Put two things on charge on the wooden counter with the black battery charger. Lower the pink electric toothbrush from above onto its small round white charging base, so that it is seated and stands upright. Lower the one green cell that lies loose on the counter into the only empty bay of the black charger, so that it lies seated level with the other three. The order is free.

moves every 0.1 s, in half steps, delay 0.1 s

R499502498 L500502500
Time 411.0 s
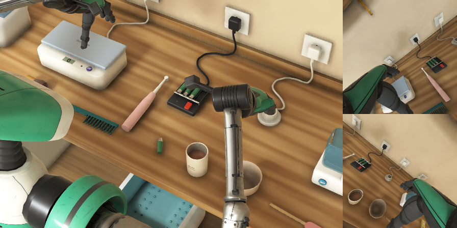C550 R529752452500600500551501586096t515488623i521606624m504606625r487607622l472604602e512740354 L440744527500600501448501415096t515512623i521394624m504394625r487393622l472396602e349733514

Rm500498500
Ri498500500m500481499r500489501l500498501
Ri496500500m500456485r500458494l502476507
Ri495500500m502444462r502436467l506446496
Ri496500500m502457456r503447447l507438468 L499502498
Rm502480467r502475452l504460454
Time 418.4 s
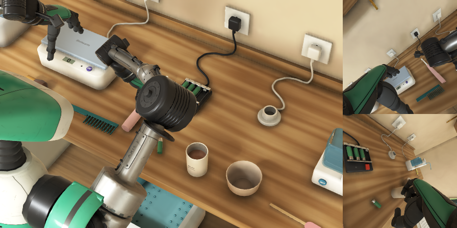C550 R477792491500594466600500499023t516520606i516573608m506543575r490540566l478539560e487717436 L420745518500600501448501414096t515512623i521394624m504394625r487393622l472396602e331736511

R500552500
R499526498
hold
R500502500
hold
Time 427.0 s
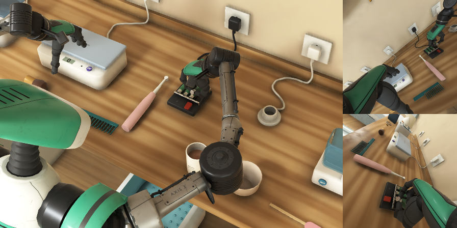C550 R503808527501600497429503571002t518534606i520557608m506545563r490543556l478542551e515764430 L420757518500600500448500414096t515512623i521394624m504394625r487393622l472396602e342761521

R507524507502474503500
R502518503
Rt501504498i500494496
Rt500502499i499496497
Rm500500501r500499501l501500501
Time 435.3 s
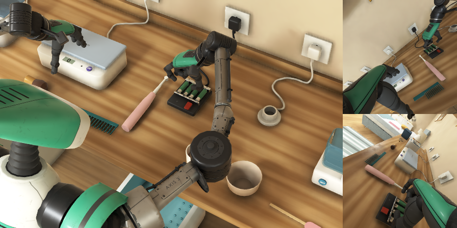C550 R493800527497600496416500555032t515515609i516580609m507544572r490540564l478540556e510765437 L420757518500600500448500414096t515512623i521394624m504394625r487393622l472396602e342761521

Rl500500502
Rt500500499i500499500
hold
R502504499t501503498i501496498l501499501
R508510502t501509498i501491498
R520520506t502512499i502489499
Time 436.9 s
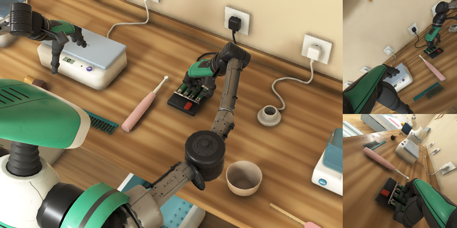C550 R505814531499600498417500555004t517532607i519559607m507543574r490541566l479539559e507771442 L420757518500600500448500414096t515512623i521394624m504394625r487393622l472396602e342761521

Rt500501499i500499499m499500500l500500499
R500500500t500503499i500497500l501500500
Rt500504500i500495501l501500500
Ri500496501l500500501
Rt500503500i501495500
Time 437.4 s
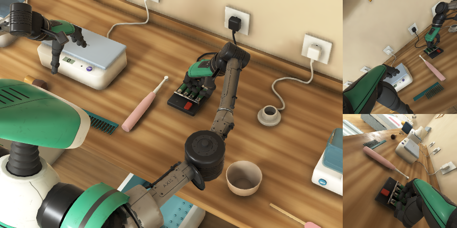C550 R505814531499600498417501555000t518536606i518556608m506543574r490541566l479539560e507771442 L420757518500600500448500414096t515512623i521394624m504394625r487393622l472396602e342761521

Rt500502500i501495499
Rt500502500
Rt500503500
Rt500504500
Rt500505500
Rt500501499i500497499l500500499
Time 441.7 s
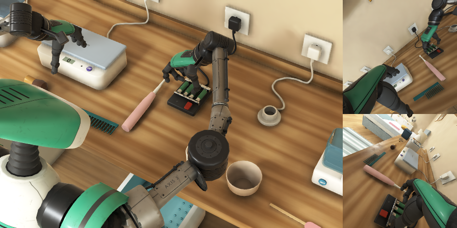C550 R493802529497600495416500554065t516500622i517599624m504561613r489544599l480537581e509767439 L420757518500600500448500414096t515512623i521394624m504394625r487393622l472396602e342761521

Rt500493500i503504500m500528504r500550510l492556513
Rt499497499m500511499l498531496
Rm500504500r502508498l501511495
R496502498t499506501i500495501m500497500r500499500l501498501
R475502495498500501500t500512501i500489501m500489500r500492500l500494503e502488496
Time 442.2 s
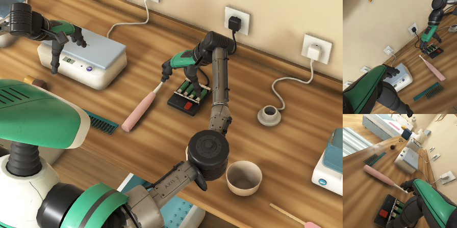C550 R492802529497600495416500554096t515489623i521606624m504606625r488606621l473598606e509767439 L420757518500600500448500414096t515512623i521394624m504394625r487393622l472396602e342761521

R449502490497500502500t500517501i500488501m500488500r500488500l500488504
R420502483495498503500t500514500i500488500m500487500r500489500l500489502
R402506480493498504500t500513500i500488500m500488500r500488500l500493501
R400512481492498505500t500507500i500488500m500488500r500488500l500496500
R410518482492498505500i500499500m501500500r500492500l500501500e496498505
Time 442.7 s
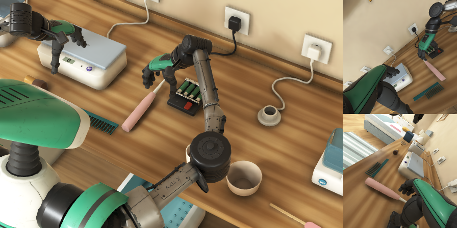C550 R474803525494599491416500554063t515509624i521587625m504587625r488589622l473585609e510766438 L420757518500600500448500414096t515512623i521394624m504394625r487393622l472396602e342760521

R437526488495498503500t500508500i500499500m501500500r500494500l500499500
R467532493497498502500t500501500i500498500m500498500r500499500l500499500
R488524496t500502500i500495500r500497500l500497500
R496512498i500495500m499495500
Rt500504500i500499500m499500500
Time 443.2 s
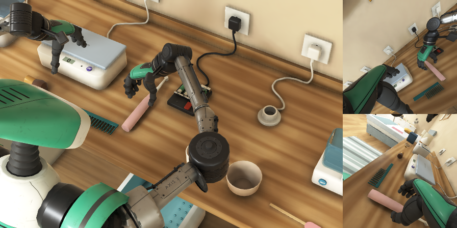C550 R463808523492599487415500552052t515514624i521581625m504582625r488581622l473582609e509768439 L420757518500600500448500414096t515512623i521394624m504394625r487393622l472396602e342761521

Rt500510499i500497500m500499500
Rt500501500i500499500
Rt500497500m501498500
hold
Rm500499500
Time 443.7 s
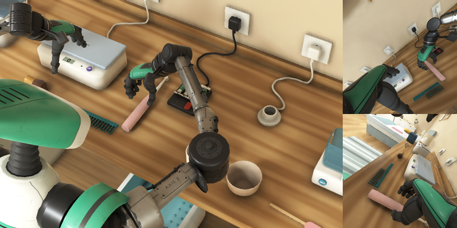C550 R463808523492599487415500552048t515517624i521579625m504580625r488580622l473582609e509768439 L420757518500600500448500414096t515512623i521394624m504394625r487393622l472396602e342761521

R501502502
hold
R500502500
hold
R498504497
R496512493
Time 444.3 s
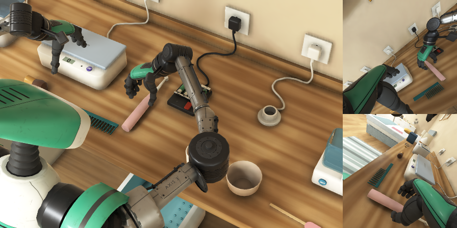C550 R463808523492599487415500552050t515515624i521579625m504580625r488580622l473582609e509768439 L420757518500600500448500414096t515512623i521394624m504394625r487393622l472396602e342761521

R495526492
R497538495499500503500
R499540498t500505500i500495500m500495500r500495500l500495500
R500532500
R500520500i500495500m500495500r500495500
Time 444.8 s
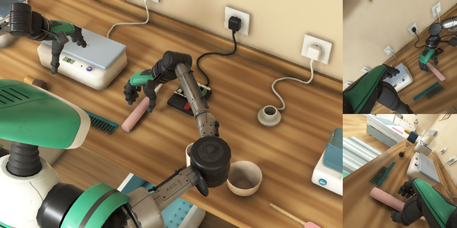C550 R462815522491599486415499552048t515515624i521578625m504579625r488580622l473581609e510772438 L420757518500600500448500414096t515512623i521394624m504394625r487393622l472396602e342761521

Ri500499500m500499500r500497500l500498500
Rt500508499i500496499m500498500
Rt500502500i500497500m500497500r500497500l500497500
Rt500503500i500495500m500495500r500495500l500495500
Rt500502500m500495500r500495500
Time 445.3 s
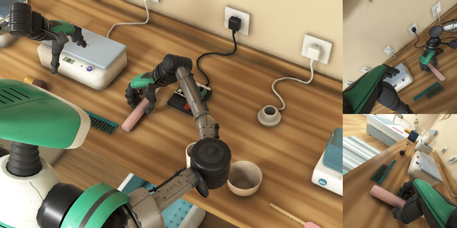C550 R462817522491599486415499552034t515523624i521571625m504573625r488573622l472575609e510773438 L420757518500600500448500414096t515512623i521394624m504394625r487393622l472396602e342761521

Rt500503500i500495500m500495500r500495500l500495500
Ri500495500m500495500r500495500l500495500
Rt500502500i500495500m500495500r500495500l500495500
Rt500503500i500495500m500495500r500495500l500495500
Rt500498500i500501500m500495500r500495500l500495500
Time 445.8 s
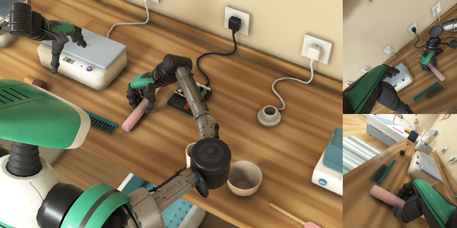C550 R462817522491599487415499552026t515525624i521566625m504566625r488566622l472568609e510773438 L420757518500600500448500414096t515512623i521394624m504394625r487393622l472396602e342761521

Rt500506499i500497499m500499499r500495500l500496500
Rt501515497i500494498m500499499r500498499
Rt502523494i500490497m500498498r500498499
Rt501520494r500497499
Rt501520494i500488497m500495498r500498499l500498500
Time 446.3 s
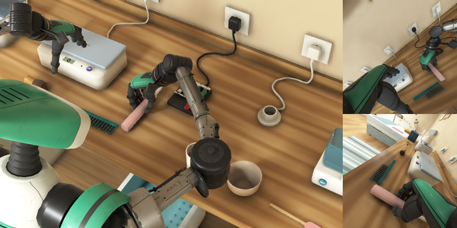C550 R462817522491599486415499552023t516526624i521564625m504564625r488563622l472562609e510773438 L420757518500600500448500414096t515512623i521394624m504394625r487393622l472396602e342761521

Rr500497499
hold
R497500499t500519494
R500478500501500497500e499476498
R504450500503502493500e501460497
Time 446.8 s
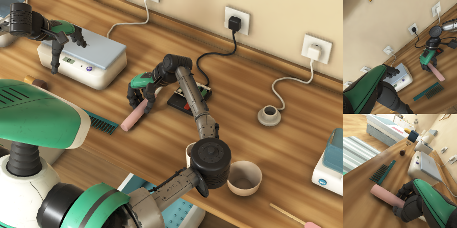C550 R462817522491599486415500552022t516527624i521564626m504564625r487563622l472561609e510773438 L420757518500600500448500414096t515512623i521394624m504394625r487393622l472396602e342761521

R521430496508510483500e508444483
R542430492513518468500t500520494i499487496m501494499l500498500
R563436490517524460500
R573450491517526460500
R580462491517526460500
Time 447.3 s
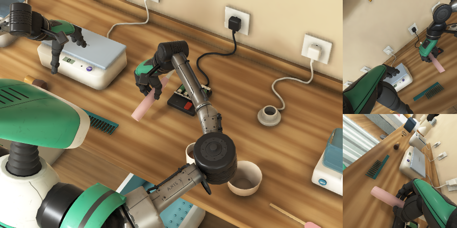C550 R473800521514599496424513564020t516528624i521562625m504563626r487562622l472560609e513760432 L420757518500600500448500414096t515512623i521394624m504394625r487393622l472396602e342760521

R583468492516524459500e508452461
R586472492516524459500
R586476492516524459500
R586480492516524459500
R586484492516524459500
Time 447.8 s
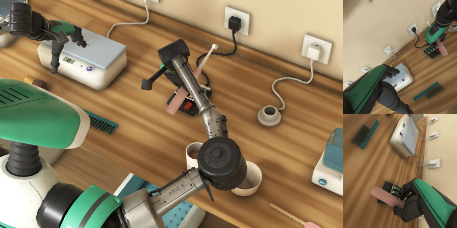C550 R497792519548588503448526582020t516528624i521562625m504563626r487562622l472559609e516750422 L420757518500600500448500414096t515512623i521394624m504394625r487393622l472396602e342760521

R588486493516526459500e501476473
R588486493518526458500
R588486493518524458500
R589490495516524459500
R591494494516524459500
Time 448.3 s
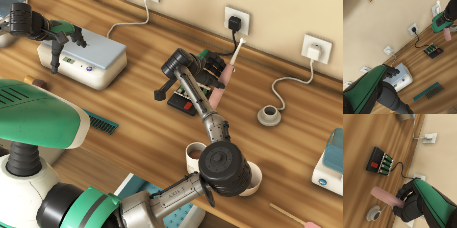C550 R524787518579561500481525595020t516528624i521562625m504563626r487562622l472559609e517747415 L420757518500600500448500414096t515512623i521394624m504394625r487393622l472396602e342760521

R592494495516526459500
R592498495516526459500e499502506
R590500496516524459500e498504511
R585506495514522460500e498510516
R576516496513520465500t499519494i499489496m500494497l501499500
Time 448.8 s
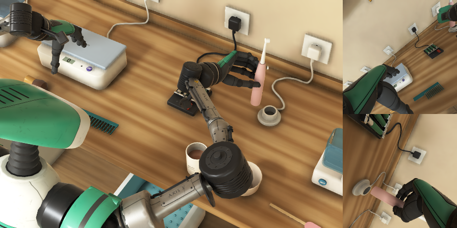C550 R548785516595530488509512599020t516528624i521562625m504563626r487562622l472559609e517749417 L420757518500600500448500414096t515512623i521394624m504394625r487393622l472396602e342761521

R554526499510516475500
R528534499506510484500
R509526499
hold
R499504498499500498500
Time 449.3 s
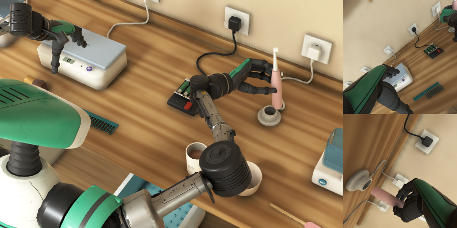C550 R556789515596519481518505598020t516528624i521562625m504563625r487562622l473559610e517753421 L420757518500600500448500414096t515512623i521394624m504394625r487393622l472396602e342761521

hold
hold
R496504500500500504500
R493508500499500510500
R492512498500500514500
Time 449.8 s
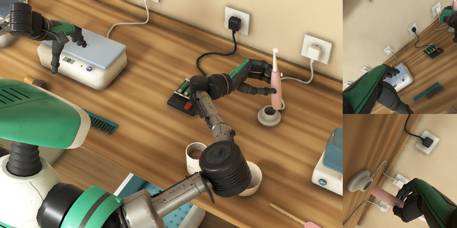C550 R555790515596520481518506598020t516528624i521562625m504563625r487562622l473559610e517754421 L420757518500600500448500414096t515512623i521394624m504394625r487393622l472396602e342761521

R491512497501500516500
R492512498500500514500
R494508499499500510500
hold
hold
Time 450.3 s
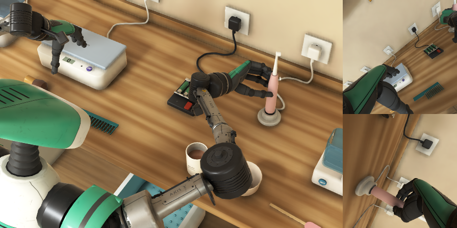C550 R553793515593531481517508598020t516528624i521562625m504563625r487562622l473559610e518754420 L420757518500600500448500414096t515512623i521394624m504394625r487393622l472396602e342761521

hold
R500502500
R503504501
R503506501
R502508499
R499508498t498519494i500489497m500494498r501498499l499500499
R499510498
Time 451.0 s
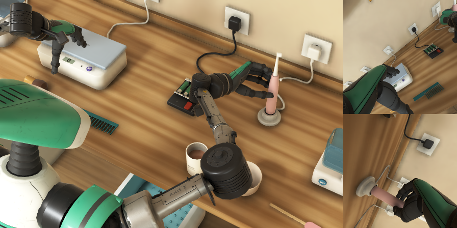C550 R554794515593531481517508598020t516528624i521562625m504563625r487562621l473559610e518754420 L420757518500600500448500414096t515512623i521394624m504394625r487393622l472396602e342761521

R499512498
R500512500
R500512500
R500512500e498496501
R499512498e498494501
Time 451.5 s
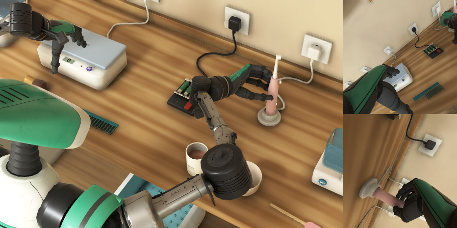C550 R554797515593531481517508598020t515528624i521562625m504563625r488562621l472560609e518756420 L420757518500600500448500414096t515512623i521394624m504394625r487393622l472396602e342761521

R499510498
R499512498
R500510500
R500508500
R499500498
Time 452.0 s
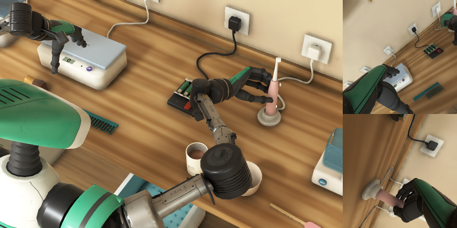C550 R554799515593531481517508598020t515528624i521562625m504563625r488562621l472560609e518756421 L420757518500600500448500414096t515512623i521394624m504394625r487393622l472396602e342761521

R500500500
Rr500499500l501500500
hold
hold
hold
Rt499517495i499490496r500498499
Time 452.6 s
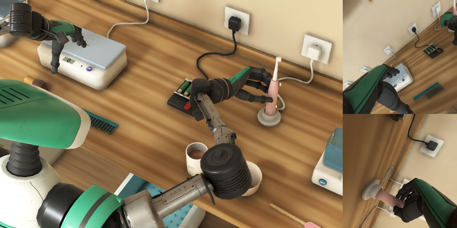C550 R554799515593531481517508598020t515528624i521562626m504563626r488563622l472560609e518756421 L420757518500600500448500414096t515512623i521394624m504394625r487393622l472396602e342761521

Rt500508498i500495499m500497499r500499500
Rt500499500i500501500m500501500r500501500
Rl500501500
Rt500499500i500502500m500502500r500502500l500503500
Rt500498500i500502500m500502500r500503500l500504500
Rt500496500i500504500m500504500r500505500l500505500
Rt500491500i500511500m500510500r500511500l500512501
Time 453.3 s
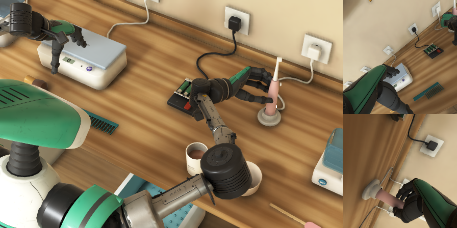C550 R554799515593531481517508598025t515525624i521565626m504566626r488565622l473563609e518756421 L420757518500600500448500414096t515512623i521394624m504394625r487393622l472396602e342761521

Rt500491500i500512500m500511500r500511500l500513501
Rt500494500l500513500
Rt500498500
hold
Ri500499499m500499499
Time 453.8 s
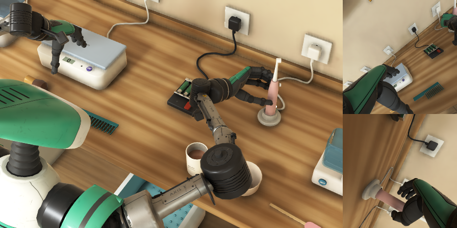C550 R554799515593531481517508598046t515516624i521577626m503577626r488577622l473578609e518756421 L420757518500600500448500414096t515512623i521394624m504394625r487393622l472396602e342761521

R485496503t500495500i500505499m500505499r500506500l500505500
R466486506t500492500i500508500m500508500r500509500l501505500
R444470510
R432458513l500502500
R432452513l500502500e481466519
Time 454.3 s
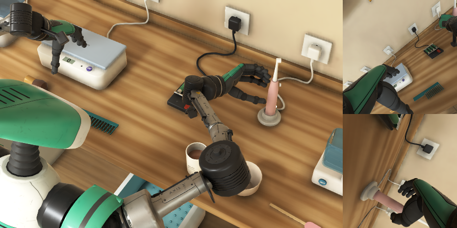C550 R546794517593531481517508598060t515509624i521584625m503584626r488585622l473584609e516753423 L420757518500600500448500414096t515512623i521394624m504394625r487393622l472396602e342761521

R441450512
R455456508l500502500
R467468505
R481482503
hold
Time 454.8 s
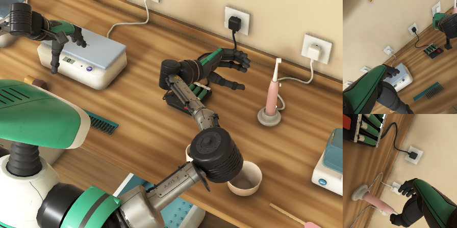C550 R534784519593531481517508598062t515508624i521585625m503585626r488586622l473587609e513748427 L420757518500600500448500414096t515512623i521394624m504394625r487393622l472396602e342761521

R500500500
hold
hold
hold
hold
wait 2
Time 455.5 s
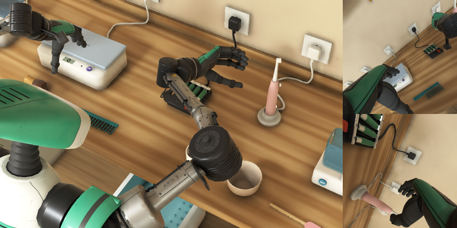C550 R533783519593531481517508598062t515508624i521585625m503585626r488586622l473587609e512748427 L420757518500600500448500414096t515512623i521394624m504394625r487393622l472396602e342761521

hold
hold
hold
hold
hold
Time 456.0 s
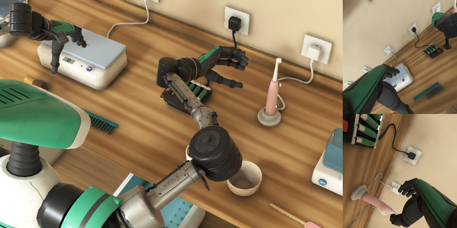C550 R533783519593531481517508598062t515508624i521585625m503585626r488586622l473587609e512748427 L420757518500600500448500414096t515512623i521394624m504394625r487393622l472396602e342761521

hold
hold
hold
hold
hold
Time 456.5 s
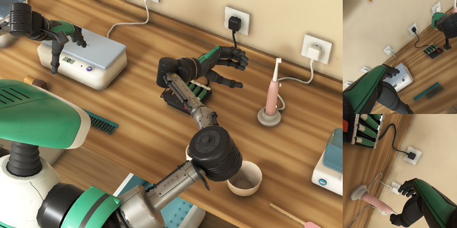C550 R533783519593531481517508598062t515508624i521585625m503585626r488586622l473587609e512748427 L420757518500600500448500414096t515512623i521394624m504394625r487393622l472396602e342761521

done
